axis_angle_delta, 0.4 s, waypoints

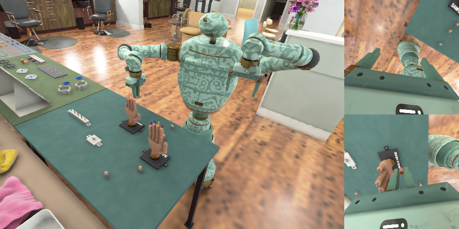R 419 -320 180, 1 1 -100, -97 25 0, 14. L 390 223 343, 0 1 -100, 0 -100 -1, 110. Base. Camera 1255 195 749, -77 -26 -58, -37 93 7

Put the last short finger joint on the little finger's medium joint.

right position: 5.8 -2.6 2.4; rotation: -0.79 0.62 -0.01 0.8; gripper: 1.2
left position: 0.1 0.0 0.0; rotation: -0.94 -0.30 0.14 0.3
base: 0.0 0.0 0.0
